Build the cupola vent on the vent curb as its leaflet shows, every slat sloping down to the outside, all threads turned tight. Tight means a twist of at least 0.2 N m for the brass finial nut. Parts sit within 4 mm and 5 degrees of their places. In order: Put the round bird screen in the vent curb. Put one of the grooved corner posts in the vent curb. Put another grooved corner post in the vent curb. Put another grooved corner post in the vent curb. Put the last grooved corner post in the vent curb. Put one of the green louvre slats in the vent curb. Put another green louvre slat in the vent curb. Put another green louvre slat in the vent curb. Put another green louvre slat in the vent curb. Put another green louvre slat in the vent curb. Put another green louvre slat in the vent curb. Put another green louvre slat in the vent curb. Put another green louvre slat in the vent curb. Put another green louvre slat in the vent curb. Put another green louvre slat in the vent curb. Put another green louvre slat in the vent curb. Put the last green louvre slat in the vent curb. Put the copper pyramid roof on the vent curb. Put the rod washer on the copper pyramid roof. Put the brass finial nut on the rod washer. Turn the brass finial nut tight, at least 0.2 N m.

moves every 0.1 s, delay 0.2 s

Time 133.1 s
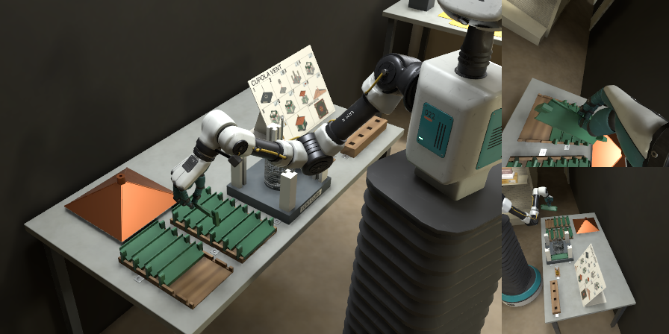C536 R463741543501599513418508443000t515539624i524552626m506554625r490543555l478542551e546727581

B499499500
B496497500
B492494500
B488490500
B484486500
B480483500
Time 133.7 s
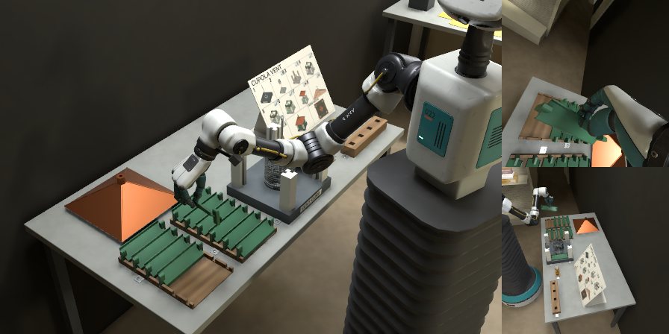C536 R464741546501599513418508443000t515539624i524552626m506554625r490543555l478542551e547727585

R501498501 B477481500
B473478500
B470475499
B468474499
B466472500
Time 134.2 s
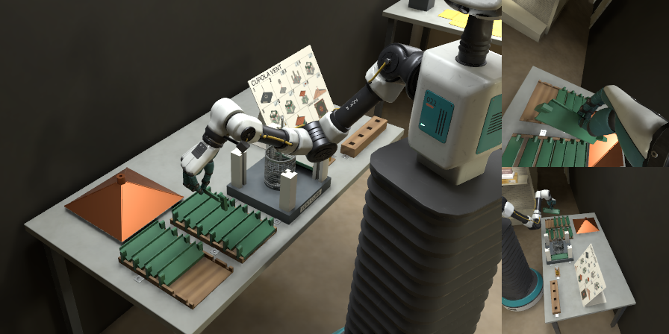C536 R468741560501599512418508443000t515539624i524552626m506554625r490543555l478542551e551727597

B464470500
B462468499
B462469499
B461468500
B462469500
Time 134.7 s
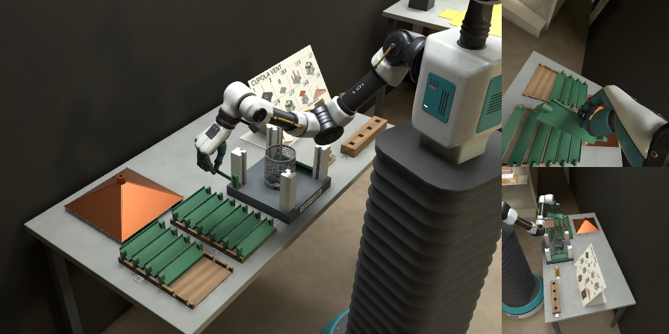C536 R477741587501599512418508443000t515539624i524552626m506554625r490543555l478542551e560727625

B462469499
B463470499
B466471500
B467472500
Rt503512496m500495497 B470475499
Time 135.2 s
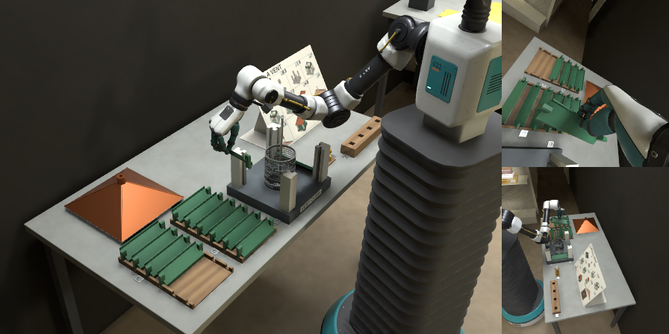C536 R485741611501599512418508444000t515539624i524552626m506554625r490543555l478542551e568727649

B472477499
B476480500
B479483500
B482486500
B486489500
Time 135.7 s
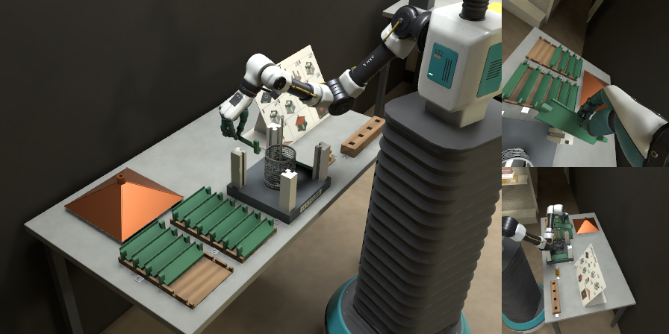C536 R491740628501599512418508444000t515539624i524552626m507553625r490543555l478542551e573727664

B491492500
B495495500
hold
hold
hold
